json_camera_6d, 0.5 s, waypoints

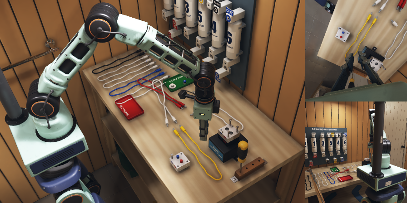R 189 116 1326, 9 70 70, 25 -70 67, 21. Base. Camera 2037, -9 -71 -70
{"arm": {"position": [0.189, 0.116, 1.326], "rotation": [-0.965, -0.110, 0.239, 0.246, -0.702, 0.669], "gripper": 0.021}, "base": [0.000, 0.000, 0.000]}

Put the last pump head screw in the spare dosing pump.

{"arm": {"position": [0.070, 0.176, 1.359], "rotation": [-0.965, -0.115, 0.234, 0.246, -0.700, 0.671], "gripper": 0.021}, "base": [0.000, 0.000, 0.000]}
